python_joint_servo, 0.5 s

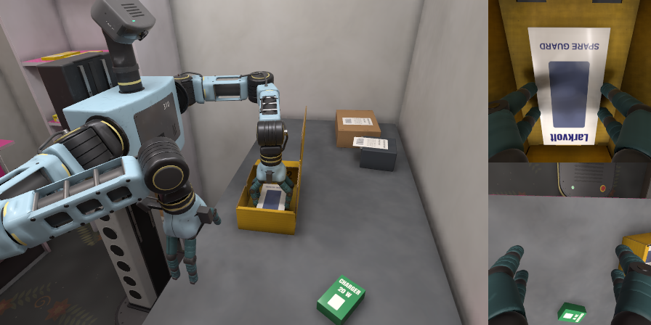R joints 116 89 -104 129 -73 91 131, 351 -292 914, 0 21 -98, 0 98 21, 112, tips 19 -66 131, 19 66 131, -19 66 131, -19 -66 131. L joints 90 21 -97 98 89 -83 -100, 435 23 805, 0 1 -100, 100 6 0, 77, tips 19 46 131, 19 -47 131, -19 -47 131, -19 46 131. Torso joints 581. Base. Camera 593 -657 1342, -29 82 -50, 95 29 -7
right.servo_j([2.028, 1.554, -1.812, 2.250, -1.272, 1.593, 2.292])
right.gripper.move(0.112)
right.move_thumb(0.019, -0.066, 0.131)
right.move_index(0.019, 0.066, 0.131)
right.move_middle(-0.019, 0.066, 0.131)
right.move_ring(-0.019, -0.066, 0.131)
left.servo_j([1.570, 0.373, -1.699, 1.711, 1.548, -1.447, -1.737])
left.gripper.move(0.077)
left.move_thumb(0.019, 0.046, 0.131)
left.move_index(0.019, -0.047, 0.131)
left.move_middle(-0.019, -0.047, 0.131)
left.move_ring(-0.019, 0.046, 0.131)
torso.move(0.581)
base.move(0.000, 0.000, 0.000)

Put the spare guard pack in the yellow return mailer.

right.servo_j([2.027, 1.555, -1.813, 2.250, -1.273, 1.592, 2.291])
right.move_index(0.019, 0.065, 0.131)
right.move_ring(-0.019, -0.067, 0.130)
left.servo_j([1.580, 0.374, -1.699, 1.714, 1.557, -1.450, -1.736])
left.gripper.move(0.085)
left.move_thumb(0.019, 0.051, 0.131)
left.move_index(0.019, -0.052, 0.131)
left.move_middle(-0.019, -0.052, 0.131)
left.move_ring(-0.019, 0.051, 0.131)
